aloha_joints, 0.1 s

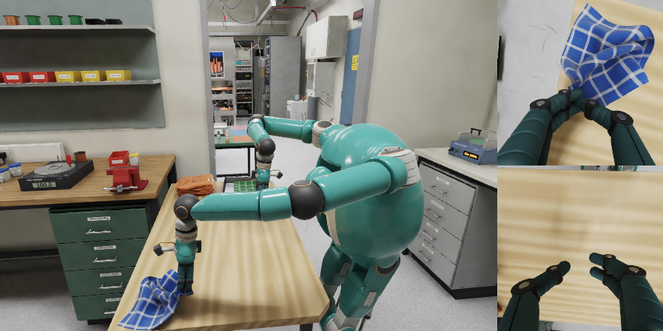R joints 90 61 -76 132 84 -86 1, 346 -144 150, 11 -5 -99, 1 100 -5, 28, tips 0 -23 146, 12 21 147, -12 22 147. L joints 88 38 -78 45 -93 76 -59, 653 232 97, 13 4 -99, 10 -100 -3, 0, tips 0 2 142, 12 -3 145, -12 -4 145. Torso joints 481. Base. Camera 585 909 668, -17 -93 -32, -98 19 -2
[1.541, 0.662, -1.354, 0.790, -1.619, 1.334, -1.023, 0.00, 0.000, 0.002, 0.142, 0.012, -0.003, 0.145, -0.012, -0.004, 0.145, 1.568, 1.059, -1.331, 2.297, 1.474, -1.503, 0.015, 0.22, 0.000, -0.023, 0.146, 0.012, 0.021, 0.147, -0.012, 0.022, 0.147, 0.481, 0.000, 0.000, 0.000]

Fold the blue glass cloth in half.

[1.543, 0.666, -1.355, 0.806, -1.621, 1.336, -1.006, 0.00, 0.000, -0.006, 0.138, 0.012, 0.005, 0.142, -0.012, 0.004, 0.142, 1.566, 1.061, -1.329, 2.293, 1.479, -1.500, 0.012, 0.22, 0.000, -0.023, 0.146, 0.012, 0.022, 0.147, -0.012, 0.022, 0.147, 0.481, 0.000, 0.000, 0.000]
